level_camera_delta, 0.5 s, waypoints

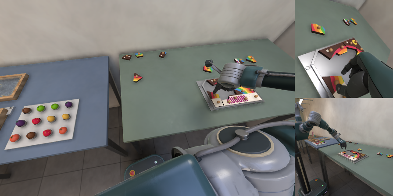R 379 499 360, 0 100 1, 81 -1 59, 14, tips 15 26 125, 15 67 126, 6 43 74, -10 40 66, -22 39 60. Base. Head -22 58. Camera 571, 0 85 53, 100 0 0

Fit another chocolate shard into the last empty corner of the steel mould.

R501501501500500500499t500500500i500500500m500499500r500500500l500500500 B493476623
